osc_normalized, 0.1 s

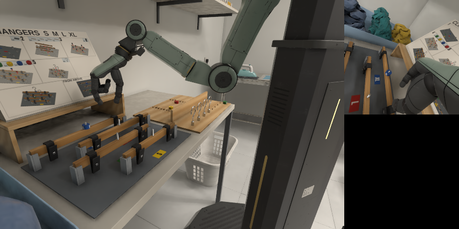R 277 501 146, 1 0 -100, 3 100 0, 21, tips 20 28 149, 20 84 151, 8 52 90, -13 48 80. Base. Camera -430 551 346, 86 -37 -36, -39 -92 2

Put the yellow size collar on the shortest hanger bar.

[0.078, -0.145, 0.001, 0.008, 0.005, -0.094, 0.64, 0.000, 0.000, 0.000, 0.000, 0.000, 0.000, 0.000, 0.000, 0.000, 0.000, 0.000, 0.000, 0.000, 0.000, 0.000]
